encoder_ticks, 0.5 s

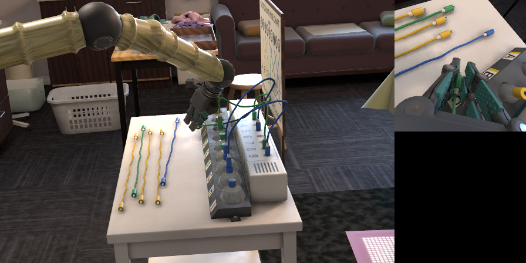R joints 102 8 39 56 -4 -62 75, 918 48 851, -22 57 -79, 92 39 2, 13. Torso joints 621. Base. Camera 303 -1841 1515, 30 90 -33, 94 -33 -6
3210,2144,2494,2682,2001,1343,2897,13,621,0,0,2048

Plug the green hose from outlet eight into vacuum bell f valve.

3372,2123,2416,2805,1890,1388,2893,7,621,0,0,2048
